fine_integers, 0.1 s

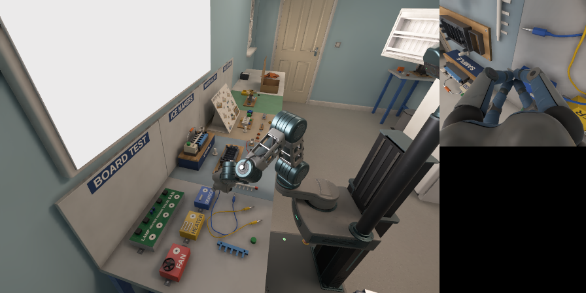R 547 2 102, 20 -55 -81, 68 68 -29, 5, tips 0 -10 157, 14 0 160, 0 14 160, -11 0 158. Base. Camera 482 713 824, 8 -82 -57, -99 -11 2
54663,178,10196,9179,25017,-6514,477,0,-991,15706,1405,0,16021,0,1387,15980,-1110,0,15762,0,0,0

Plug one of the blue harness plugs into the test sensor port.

55116,-16,11785,10099,25516,-4495,0,0,-650,15564,286,0,15505,0,326,15490,-601,0,15500,8,0,-2
